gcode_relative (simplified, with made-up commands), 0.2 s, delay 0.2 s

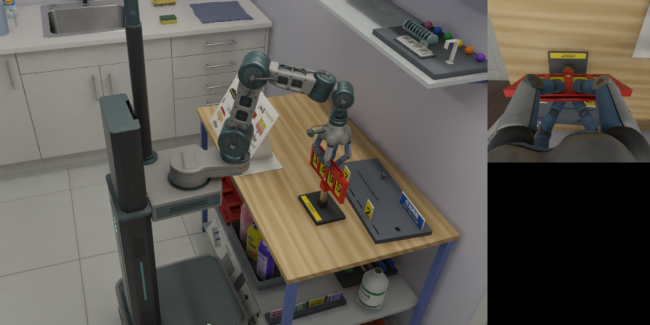R 508 -205 1048, -1 2 -100, 72 69 1, 29, tips 0 -24 156, 23 0 157, 0 24 156, -23 0 157. Base. Camera -338 -1370 2093, 32 73 -61, 93 -38 4

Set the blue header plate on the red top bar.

G91 G1 X2.2 Y-0.6 Z17.8 A-0.5 B-1.0 C0.0 S40.6
M100 (thumb) 0.0 -1.1 0.4
M100 (middle) 0.0 1.1 0.5
